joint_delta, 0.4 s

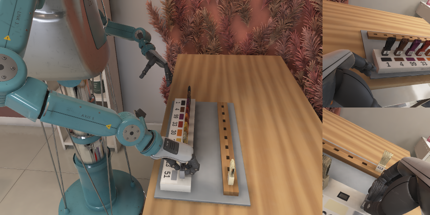R joints -15 59 -17 92 37 -16 47, 376 -431 69, 15 28 -95, 96 -27 7, 14, tips 15 33 124, 21 61 125, 4 62 125. L joints -4 28 -29 104 55 -44 32, 316 66 98, -27 -75 -60, -95 13 27, 96, tips 15 12 123, 21 -106 124, 4 -106 125. Torso joints 480. Base. Camera 309 -988 620, 2 85 -53, 100 -5 -3

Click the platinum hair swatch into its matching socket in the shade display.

R412601595598536468555515t500492500i500507500m500506500 L501500500499500500500500 B500500500
